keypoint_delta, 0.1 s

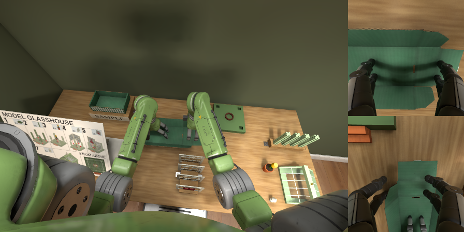R 95 752 353, 0 100 2, -8 2 -100, 80, tips 18 -48 147, 18 48 147, -18 48 147, -18 -48 147. L -109 768 343, 0 100 0, -100 0 9, 126, tips 18 74 146, 18 -74 147, -18 -74 147, -18 74 146. Base. Head 8 60. Camera 1562, 0 87 50, 100 0 0

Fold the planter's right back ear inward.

R491493479499501496500500505t500500500i500500500m500500500r500500500 L504511498500495496482506501t500498501i500506502m500504502r500498501 B500500500 E500499
